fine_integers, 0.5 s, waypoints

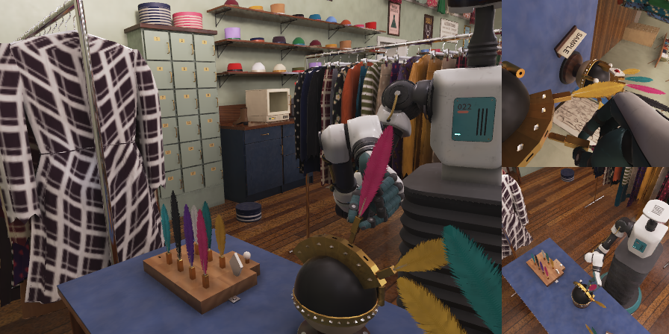R 522 -116 273, 84 -23 -50, 12 97 -23, 2, tips 15 34 123, 16 57 125, 7 45 64, -10 42 58, -22 41 52. Base. Camera 1095 97 506, -76 -61 -21, -61 79 -5
52183,-11616,27291,-51,21063,-3219,179,1487,3380,12316,1600,5667,12516,682,4450,6411,-967,4190,5760,-2179,4131,5246,0,0,0

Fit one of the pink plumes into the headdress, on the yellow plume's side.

52231,-11778,26715,11,21077,-3137,0,1556,3905,12157,1680,5100,12336,680,4446,6393,-972,4203,5739,-2125,4051,5309,3,-45,-1
